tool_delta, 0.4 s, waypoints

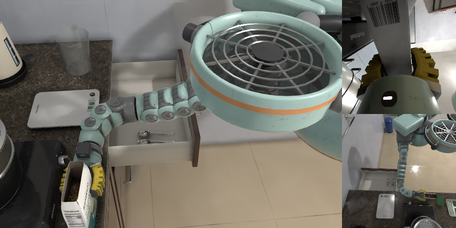R -210 706 446, -1 8 -100, 100 -2 -1, 46. Camera 982, 1 70 71, 100 -1 0

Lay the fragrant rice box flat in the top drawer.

R485506493500501499490
